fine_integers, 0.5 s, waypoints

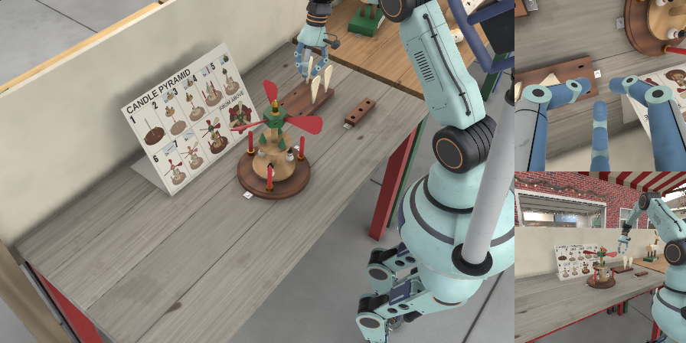R 447 -290 207, 3 29 -96, 86 48 17, 26, tips 0 -21 146, 18 10 146, -18 10 147. Base. Camera 165 963 1149, 23 -63 -74, -94 -33 -1
44723,-29008,20745,-14946,-25932,-4087,2601,0,-2133,14609,1782,1011,14647,-1847,1040,14669,0,0,0

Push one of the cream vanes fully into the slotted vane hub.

42885,-36712,15987,-13258,-28623,-48,2663,0,-2209,14620,1742,989,14615,-1848,1066,14652,-1,-3,0
